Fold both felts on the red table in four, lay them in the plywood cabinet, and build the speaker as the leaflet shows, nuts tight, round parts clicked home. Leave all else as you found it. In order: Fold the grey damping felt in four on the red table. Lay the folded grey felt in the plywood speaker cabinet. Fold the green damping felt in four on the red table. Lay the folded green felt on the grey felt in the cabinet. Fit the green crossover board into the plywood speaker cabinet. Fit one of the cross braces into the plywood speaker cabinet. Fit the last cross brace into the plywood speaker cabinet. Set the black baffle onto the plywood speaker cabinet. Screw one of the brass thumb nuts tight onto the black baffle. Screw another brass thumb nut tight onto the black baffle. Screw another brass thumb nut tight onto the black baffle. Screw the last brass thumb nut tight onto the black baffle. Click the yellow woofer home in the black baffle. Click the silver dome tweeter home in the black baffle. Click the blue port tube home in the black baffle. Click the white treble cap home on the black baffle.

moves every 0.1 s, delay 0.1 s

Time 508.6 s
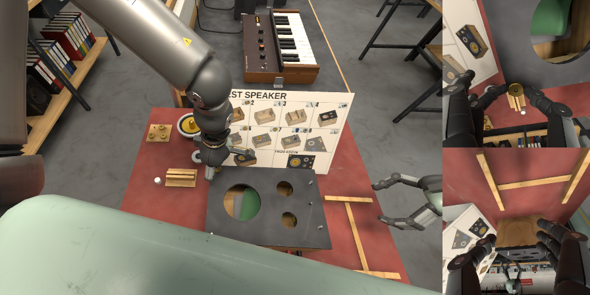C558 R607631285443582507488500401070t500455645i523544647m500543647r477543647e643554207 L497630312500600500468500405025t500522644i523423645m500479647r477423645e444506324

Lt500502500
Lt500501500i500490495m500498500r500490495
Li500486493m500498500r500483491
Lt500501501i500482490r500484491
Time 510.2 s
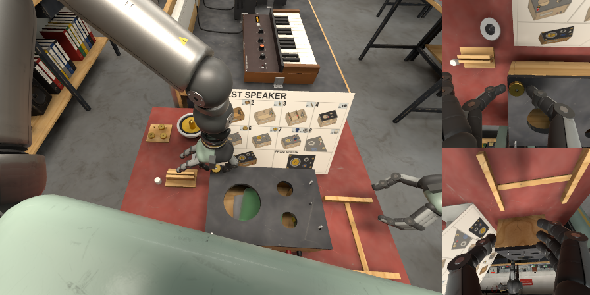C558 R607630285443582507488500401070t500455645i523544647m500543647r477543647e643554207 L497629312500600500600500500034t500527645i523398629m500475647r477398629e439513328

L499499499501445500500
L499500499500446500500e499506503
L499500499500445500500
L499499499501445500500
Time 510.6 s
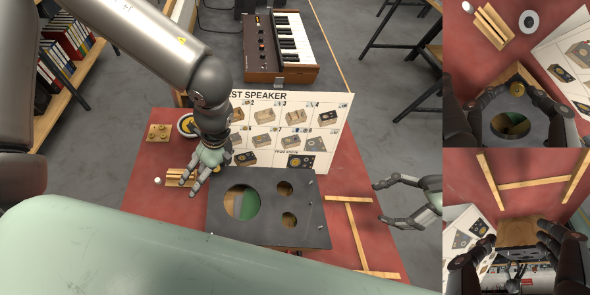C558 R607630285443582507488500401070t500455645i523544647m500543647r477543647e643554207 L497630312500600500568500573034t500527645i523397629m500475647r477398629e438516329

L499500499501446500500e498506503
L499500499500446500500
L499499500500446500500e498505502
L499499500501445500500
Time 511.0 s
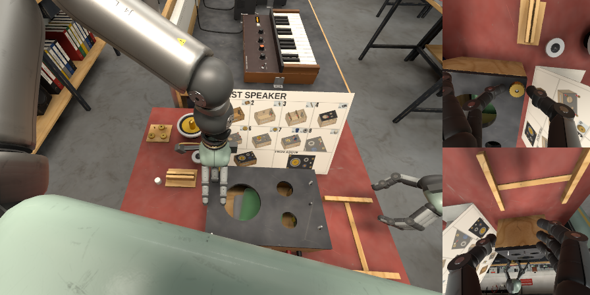C558 R607631285443582507488500401070t500455645i523544647m500543647r477543647e643554207 L497630312500600500493500600034t500527645i523397629m500475647r477398629e437519330

L499499499501445500500
L499500498500445500500e498506502
L499500499500446499500
L499499499501445500500
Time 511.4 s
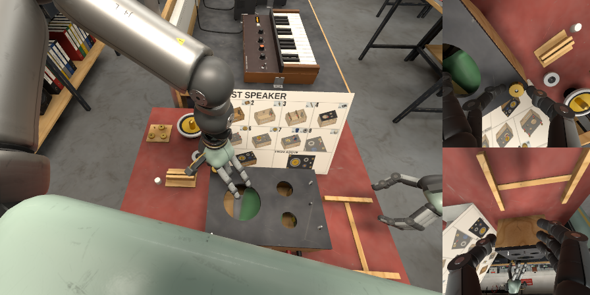C558 R607631285443582507488500401070t500455645i523544647m500543647r477543647e643554207 L497630312500600500421500562034t500527645i523397629m500475647r477398629e436521331

L498499499500445500500e499505502
L499500499500446500500
L499500499500446500500
L499500499501446500500e498505502
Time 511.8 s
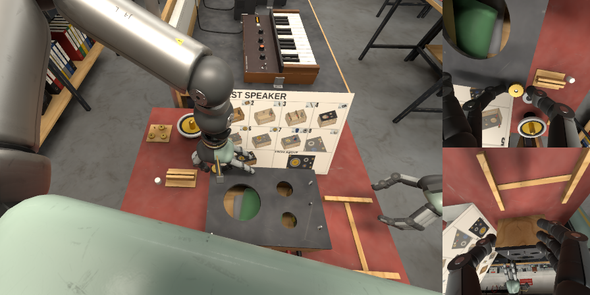C558 R607631285443582507488500401070t500455645i523544647m500543647r477543647e643554207 L497630312500600500401500484034t500527645i523397629m500475647r477398629e435524332

L499499500501457500500
L499499499500479500500
hold
hold
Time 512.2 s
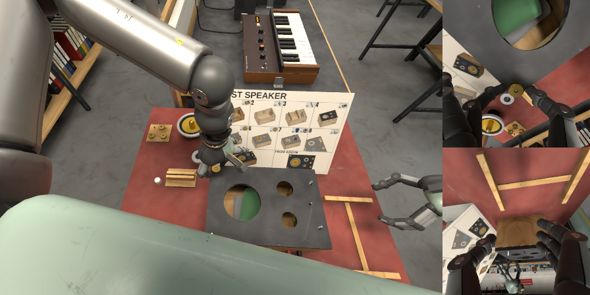C558 R607631285443582507488500401070t500455645i523544647m500543647r477543647e643554207 L497630312499600500427499431034t500527645i523397629m500475647r477398629e434525332

Lt500499500m500502500
Lt500495500m500505500
Lt500492500m500509500
Lt500489500m500507500
Lt500495500m500501500
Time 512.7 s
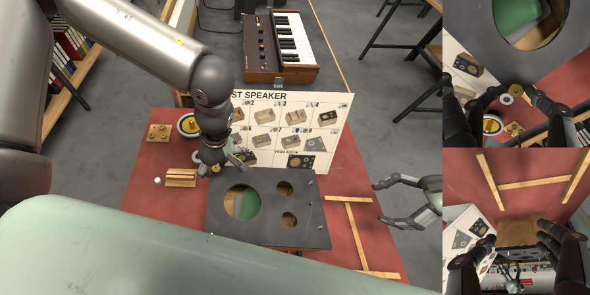C558 R607631285443582507488500401070t500455645i523544647m500543647r477543647e643554207 L497630312500600500427499431027t500523645i523397629m500479647r477398629e434526332

Lt500495498i500501501m500511496r500500501
Lt500484493i500505504m500529487r500503503
Lt500474486i500506505m500542475r500506505
L498499499500501500500t500471484i500506505m500544472r500506505
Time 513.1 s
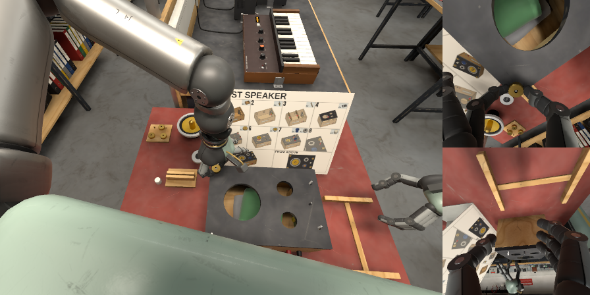C558 R607631285443582507488500401070t500455645i523544647m500543647r477543647e643554207 L497630312500600500427499432021t500520645i523400631m500481646r477399631e434526333

L498499499500509500500t500470484i500506505r500506505
L498499500500519500500t500471485i500506505m500544473r500506505
L498499500500531500500i500507505r500507505
L499499499500540500500i500507504r500507504e502494499
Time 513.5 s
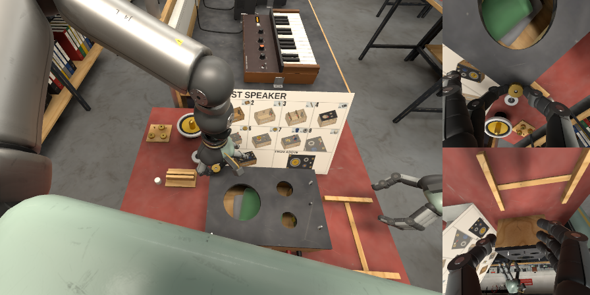C558 R607631285443582507488500401070t500455645i523544647m500543647r477543647e643554207 L497630312500600500415499447020t500519644i523407637m500482646r477406637e434525332

L499499499500544500500t500474487i500506504m500541476r500506504
L499499499500545500500t500471485i500506503m500544472r500507504
L499499499500544500500i500506503r500507504e501494499
L499499499499544500500i500504502r500504502
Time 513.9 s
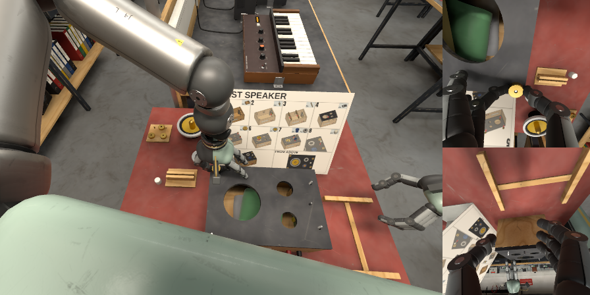C558 R607631285443582507488500401070t500455645i523544647m500543647r477543647e644554207 L497630312500600500401500511020t500519644i523415642m500482646r477415642e435524332

L499499499499545500500i500504502r500503501e503493498
L499498499500545500500
L499499499500545500500i500503501m500544473r500503501
L499499499500544500500i500503501r500503501
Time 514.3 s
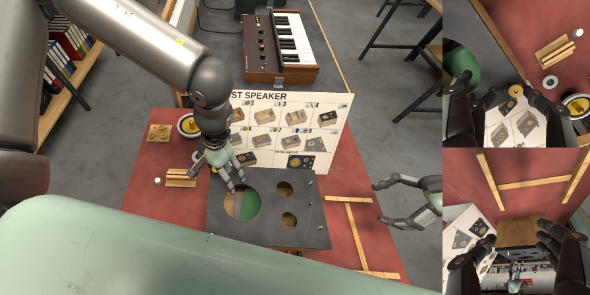C558 R607631285443582507488500401070t500455645i523544647m500543647r477543647e644554207 L497630312500600500429500571020t500519644i523420644m500482646r477419644e436521331

L499498499500544500500e504494497
L499499499500543500500
L499499498500535500500
L499498498500525500500
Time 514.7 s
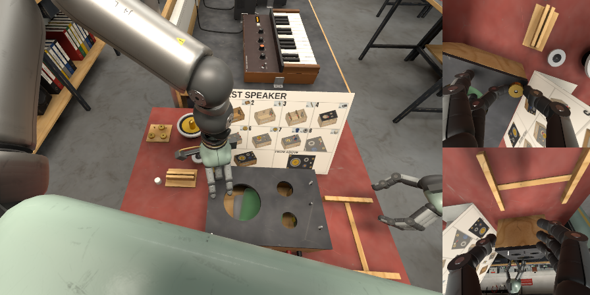C558 R607631285443582507488500401070t500455645i523544647m500543647r477543647e643554207 L497630312500600500485500599020t500519644i523422645m500482646r477422645e437519330

L499499498500514500500
hold
hold
L499498498500509500500e502496499
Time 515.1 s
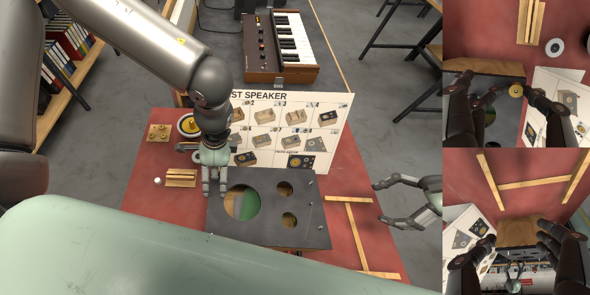C558 R607630285443582507488500401070t500455645i523544647m500543647r477543647e644554207 L497630312500600500503500600020t500520644i523422645m500482646r477422645e437519330

L499498498500520500500
L499499498500532500500
L499499498500541499500e502494497
L499498498500546499500
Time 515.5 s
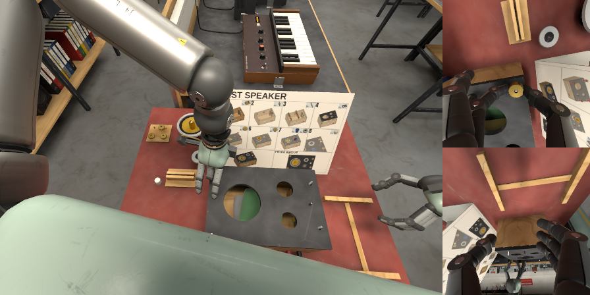C558 R607631285443582507488500401070t500455645i523544647m500543647r477543647e643554207 L497630312500600500539500592020t500519644i523422645m500482646r477422645e438518330

L498498498500547500500
L498499498500546500500
L498499499500546500500e504494497
L498498499500547500500
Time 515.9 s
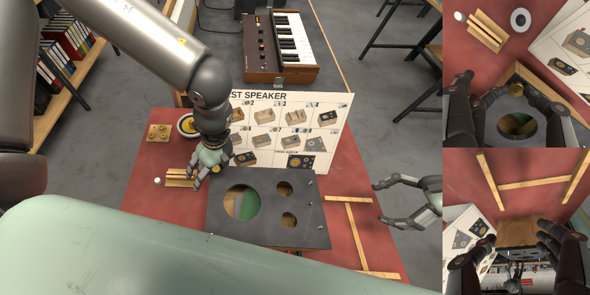C558 R607631285443582507488500401070t500455645i523544647m500543647r477543647e643554207 L497630312500600500589500546019t500519644i523422645m500482646r477422645e438515329

L498499499500545500500
L498499499500537500500
L498498499500526500500e502495498
L498498499500515500500
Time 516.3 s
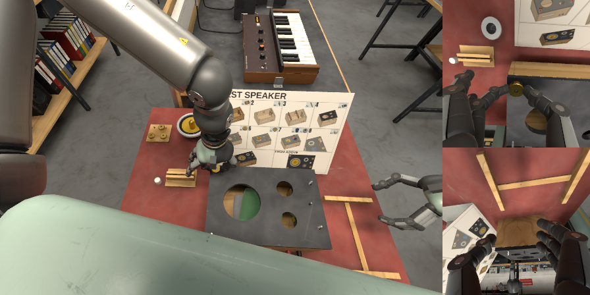C558 R607631285443582507488500401070t500455645i523544647m500543647r477543647e643554207 L497630312500600500599500488019t500519644i523422645m500482646r477422645e439513328

hold
hold
L498499499500505500500t500467481m500548466
L498499499500511500500t500461475m500553456
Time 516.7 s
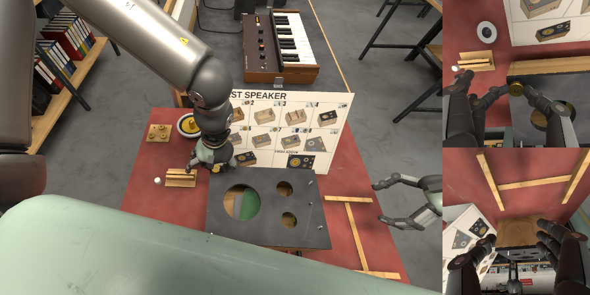C558 R607631285443582507488500401070t500455645i523544647m500543647r477543647e643554207 L497630312500600500598500479019t500519644i523422645m500482646r477422645e440512327

L498498499500517499500t500461474m500554454
L498498499500521499500
L498498499500523500500t500461474
L498498499500524500500e504495497
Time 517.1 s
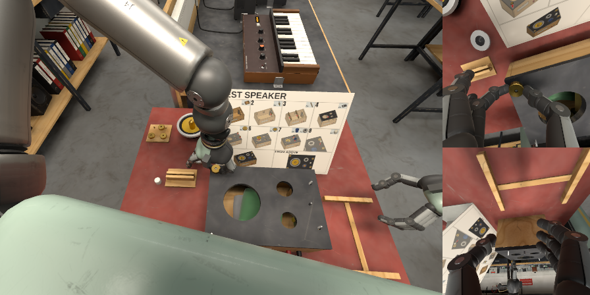C558 R607631285443582507488500401070t500455645i523544647m500543647r477543647e643554207 L497630312500600500589500455019t500519644i523422645m500482646r477422645e440512327

L498498499500524500500
L498498499500524500500
L498498499500525500500
L498498499500524499500
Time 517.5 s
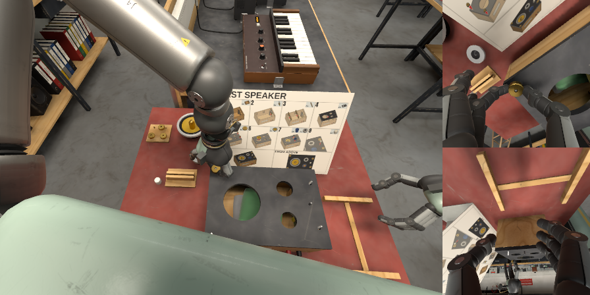C558 R607631285443582507488500401070t500455645i523544647m500543647r477543647e643554207 L497630312500600500569500427019t500519644i523422645m500482646r477422645e441510326

L498498499500520499500
L498498500500515500500
hold
L499498500500504499500
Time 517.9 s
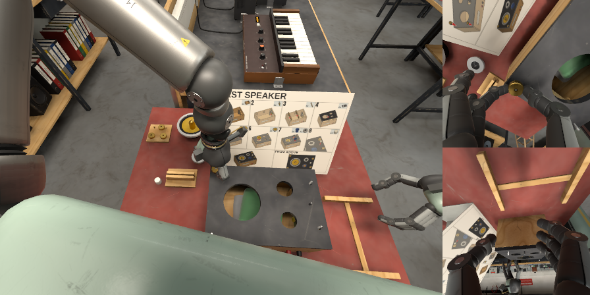C558 R607630285443582507488500401070t500455645i523544647m500543647r477543647e643554207 L496630312499600500549500413018t500518644i523422645m500483646r477422645e442510326

hold
hold
L501498500500504500500e503497498
L501498500500508500500t500463476m500554454e503496498
